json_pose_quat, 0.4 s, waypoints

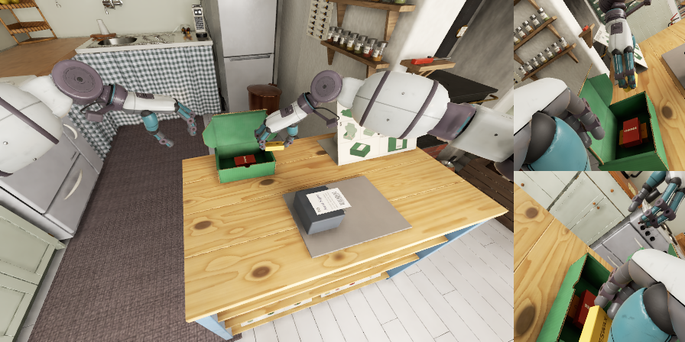R 752 -207 151, 27 3 -96, 11 99 7, 62, tips 22 16 153, 30 100 155, 6 96 154. L 770 107 223, 8 -24 -97, -31 92 -25, 56, tips 22 -20 153, 30 -97 155, 6 -96 154. Base. Head -13 45. Camera 222 -18 573, 69 -16 -71, -22 -97 0
{"right": {"position": [0.752, -0.207, 0.151], "rotation": [0.136, 0.058, 0.989, 0.025], "gripper": 0.062, "thumb": [0.022, 0.016, 0.153], "index": [0.030, 0.100, 0.155], "middle": [0.006, 0.096, 0.154]}, "left": {"position": [0.770, 0.107, 0.223], "rotation": [0.019, -0.162, 0.979, -0.125], "gripper": 0.056, "thumb": [0.022, -0.020, 0.153], "index": [0.030, -0.097, 0.155], "middle": [0.006, -0.096, 0.154]}, "base": [0.000, 0.000, 0.000], "head": [-0.225, 0.790]}

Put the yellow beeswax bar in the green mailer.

{"right": {"position": [0.777, -0.116, 0.127], "rotation": [0.142, 0.018, 0.990, 0.017], "gripper": 0.047, "thumb": [0.024, 0.034, 0.151], "index": [0.030, 0.087, 0.154], "middle": [0.006, 0.094, 0.153]}, "left": {"position": [0.770, 0.108, 0.223], "index": [0.029, -0.097, 0.154], "middle": [0.006, -0.098, 0.154]}, "head": [-0.229, 0.790]}
